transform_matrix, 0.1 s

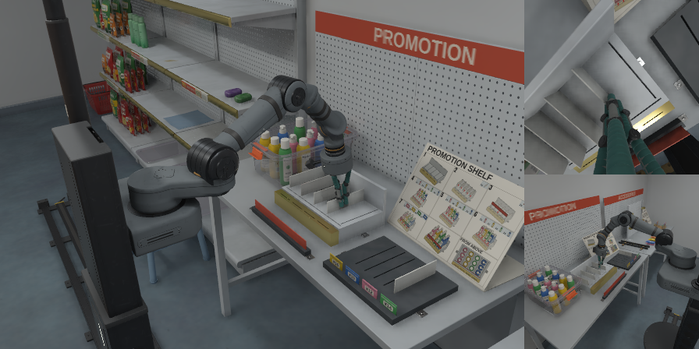R 692 12 65, 17 0 -99, 0 -100 0, 7. Base. Camera -263 -1160 944, 43 78 -45, 86 -51 -5
matrix: 0.985 0.003 0.170 0.692 0.003 -1.000 0.001 0.012 0.170 0.000 -0.985 0.065; gripper: 0.007
base: 0.000 0.000 0.000

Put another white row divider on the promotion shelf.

matrix: 0.985 0.003 0.170 0.691 0.003 -1.000 0.001 0.012 0.170 0.000 -0.985 0.063; gripper: 0.020
